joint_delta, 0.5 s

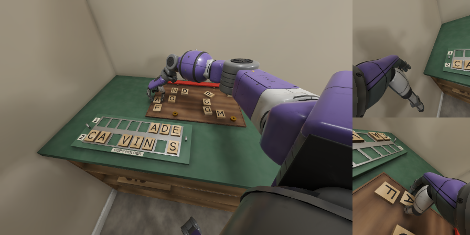R joints 101 49 -81 56 112 -55 -52, 632 -313 28, 0 1 -100, 68 74 1, 35, tips 15 22 124, 24 72 126, 6 72 125, -10 40 63. L joints 83 39 -16 114 47 -115 30, 525 251 247, 0 0 -100, -100 0 0, 96, tips 15 12 123, 21 -106 124, 4 -106 125, -13 -107 122. Torso joints 418. Base. Head -40 47. Camera 152 -51 448, 52 -44 -73, -64 -76 0

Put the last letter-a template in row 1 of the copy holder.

R568518455607465515628485t502520495i499489497m499490497r500501494 L503500500499501498500500 T499 B500500500
